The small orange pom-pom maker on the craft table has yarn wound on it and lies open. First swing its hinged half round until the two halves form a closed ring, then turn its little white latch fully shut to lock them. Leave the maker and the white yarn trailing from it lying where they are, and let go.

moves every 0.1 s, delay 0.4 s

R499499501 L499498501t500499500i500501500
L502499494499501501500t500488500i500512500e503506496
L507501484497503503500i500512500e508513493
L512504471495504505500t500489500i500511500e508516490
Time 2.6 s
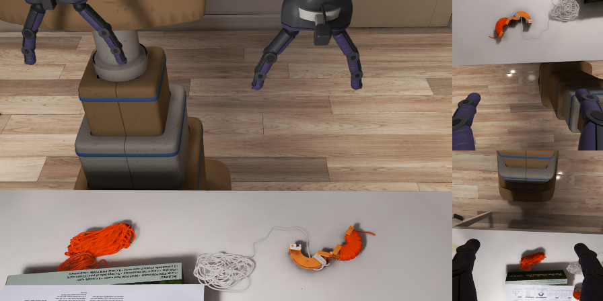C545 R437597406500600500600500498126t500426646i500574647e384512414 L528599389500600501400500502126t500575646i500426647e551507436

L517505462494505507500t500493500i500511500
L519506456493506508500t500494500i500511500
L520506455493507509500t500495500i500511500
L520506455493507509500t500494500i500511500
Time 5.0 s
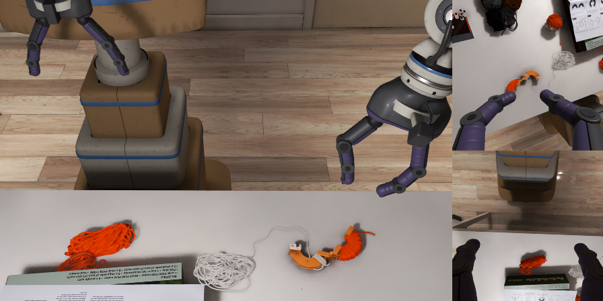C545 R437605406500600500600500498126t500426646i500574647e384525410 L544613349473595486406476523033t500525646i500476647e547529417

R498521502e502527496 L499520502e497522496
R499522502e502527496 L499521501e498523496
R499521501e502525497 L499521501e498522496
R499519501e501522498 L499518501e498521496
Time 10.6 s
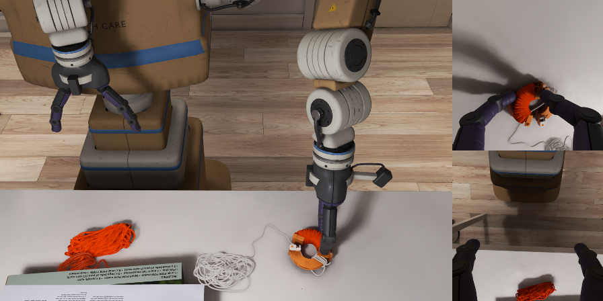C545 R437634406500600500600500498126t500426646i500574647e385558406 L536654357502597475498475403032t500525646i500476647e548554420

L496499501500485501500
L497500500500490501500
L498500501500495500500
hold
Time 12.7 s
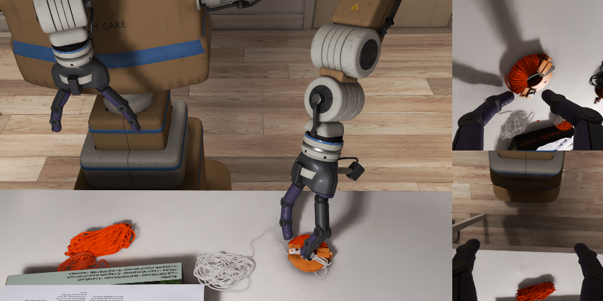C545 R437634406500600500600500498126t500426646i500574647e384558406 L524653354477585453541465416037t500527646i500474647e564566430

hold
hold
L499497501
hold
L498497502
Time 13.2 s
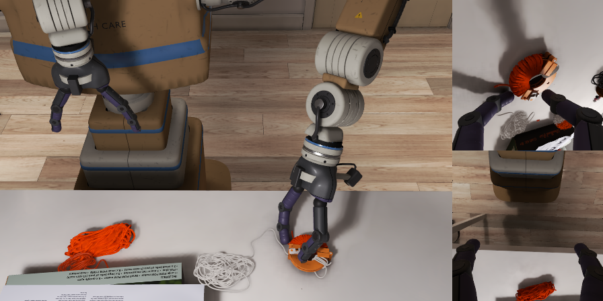C545 R437634406500600500600500498126t500426646i500574647e384558406 L524654354476585452541464416037t500527646i500474647e564567430

hold
L499498501
hold
L500498501501502500500t500494500i500506500
L501498501501505500500
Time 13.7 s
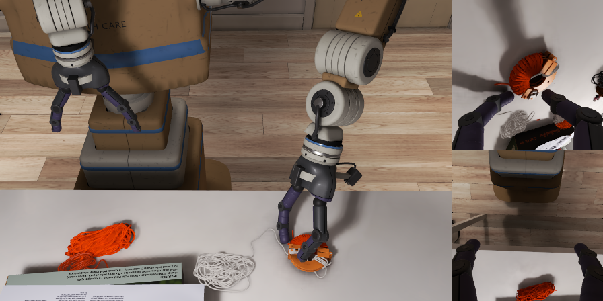C545 R437634406500600500600500498126t500426646i500574647e384558406 L524654354476585452541464416037t500527646i500474647e564567430

L502498500501503500500t500494500i500506500
L501498501500497500500t500494500i500506500
L499498503498492500500t500494500i500506500
L498498503497489499500t500499500i500506500
L499499503498489498500i500507499
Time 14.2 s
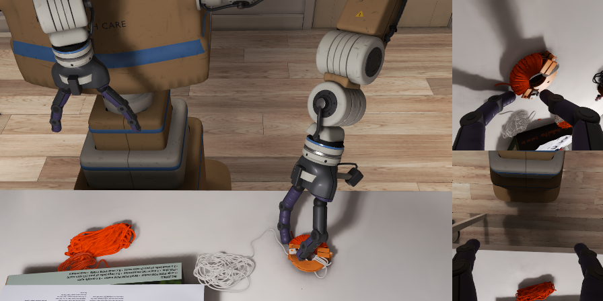C545 R437634406500600500600500498126t500426646i500574647e384558406 L525654354474585454538465414027t500522646i500478647e564567430

L498499503498489498500i500507499
L498499503497489498500i500507499
L498498503497489498500i500506499
L498498503497489498500t500492498i500508497
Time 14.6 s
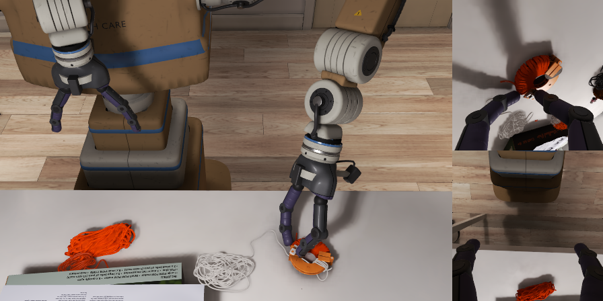C545 R437634406500600500600500498126t500426646i500574647e384558406 L525654354482584449549463421019t500519647i500484647e564566430

L497498503497489497500t500485495i500517492
L497499503497489496500t500479491i500525486
L497499502496489496500
L498500503497489496500t500484493i500521489
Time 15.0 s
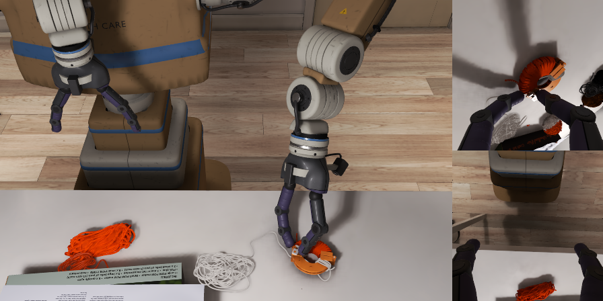C545 R437634406500600500600500498126t500426646i500574647e384558406 L525654355491583445558459429016t500521647i500488647e562564428

L498500503497489496500i500519490
L497500503497489495500e476499476
L496500503496489494500e475504474
L497500502497492495500e479505479
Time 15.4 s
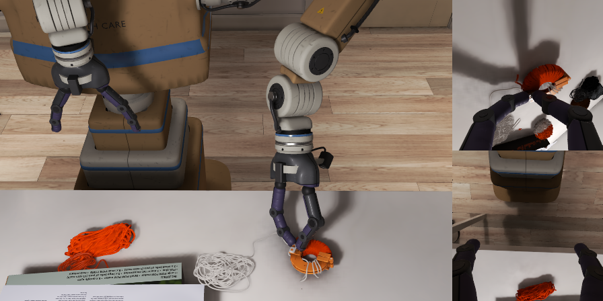C545 R437634406500600500600500498126t500426646i500574647e385558406 L524654355506580440567452443004t500515645i500495644e555561421

hold
L499499501500498499500
hold
hold
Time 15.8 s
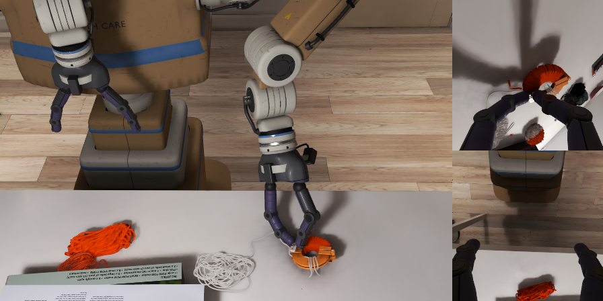C545 R437635406500600500600500498126t500426646i500574647e385558406 L523654356519576437571445455004t500515645i500495644e545560412

hold
hold
hold
hold
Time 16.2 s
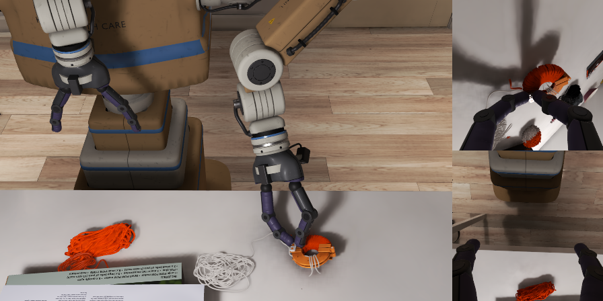C545 R437634406500600500600500498126t500426646i500574647e385558406 L523654356521575438571445457004t500515645i500495644e544560411

hold
Lt500478489i500527483
Lt500476488i500528482
Li500529481
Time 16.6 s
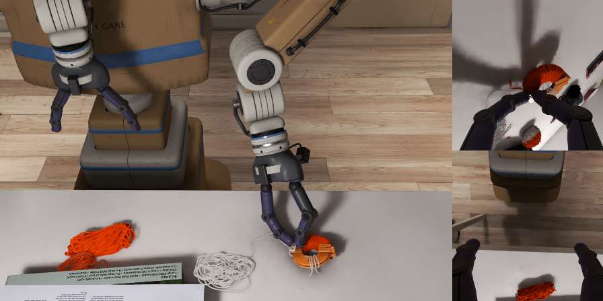C545 R437634406500600500600500498126t500426646i500574647e385558406 L523654356521575438571445457004t500515645i500495644e544560411

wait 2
Lt500478489i500526484
Lt500487494i500512493
Lt500499500i500495501
Lt500503501i500488503
Li500486503
Lt500503501i500487503
Lt500502500i500495501
Li500499500
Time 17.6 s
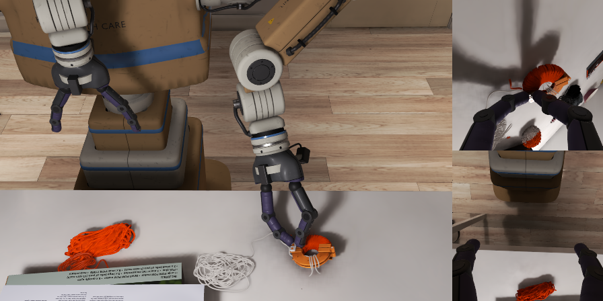C545 R437634406500600500600500498126t500426646i500574647e385558406 L523654356521575438571445457007t500515646i500492644e544560411

Li500502500
L499497501t500499500e505504501
L499494501e507505502
L499492501e507503503
